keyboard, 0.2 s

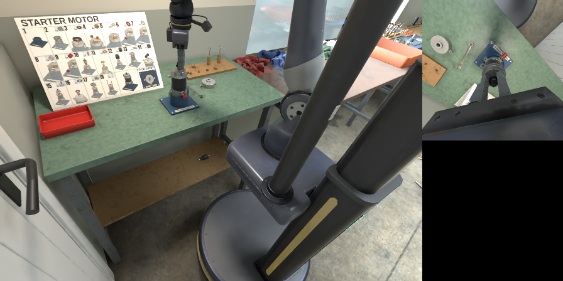R -77 333 737, 0 100 -1, 3 -1 -100, 22. Base. Camera 1353, 6 69 72, 100 -9 0

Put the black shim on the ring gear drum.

> d1 f6 s1 x7
